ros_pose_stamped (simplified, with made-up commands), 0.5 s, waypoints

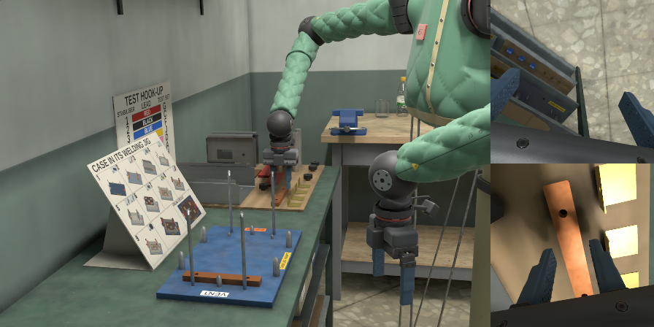R 454 -408 49, 0 0 -100, -91 41 0, 38. L 452 456 101, 0 0 -100, 0 100 0, 110. Base. Camera 871 1358 583, -16 -96 -24, -98 18 -4
right_pose: {position: {x: 0.4544, y: -0.4076, z: 0.0491}, orientation: {x: -0.541, y: 0.841, z: -0.001, w: 0.000}}
right_gripper: {position: 0.0378}
left_pose: {position: {x: 0.4523, y: 0.4561, z: 0.1015}, orientation: {x: 0.000, y: -1.000, z: -0.001, w: 0.001}}
left_gripper: {position: 0.1100}
base: {forward: 0.0000, left: 0.0000, turn_left: 0.000}

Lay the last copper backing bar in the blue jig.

right_pose: {position: {x: 0.4555, y: -0.4069, z: 0.0237}, orientation: {x: -0.542, y: 0.841, z: 0.000, w: 0.000}}
left_pose: {position: {x: 0.4528, y: 0.4559, z: 0.1013}, orientation: {x: 0.000, y: -1.000, z: -0.001, w: 0.001}}
